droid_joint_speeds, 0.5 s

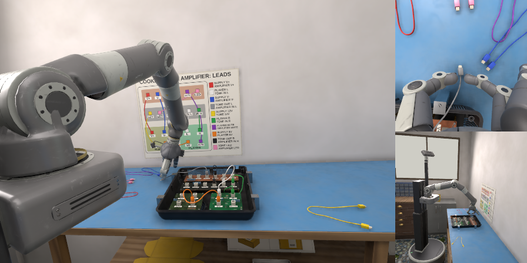R joints -4 68 18 71 -11 55 -31, 664 254 28, -15 31 -94, 90 43 0, 12, tips 0 -19 158, 30 124 157, 0 16 160, -30 125 157. Torso joints 885. Base. Camera -128 -424 437, 85 50 -19, 49 -87 -8

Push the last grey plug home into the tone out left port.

[-0.15, 0.03, -0.11, -0.05, -0.06, 0.00, 0.17, 0.92, 0.000, 0.000, 0.000, 0.000, 0.000, 0.000, 0.000, 0.000, 0.000, 0.000, 0.000, 0.000, 0.000, 0.000, 0.000, 0.000]
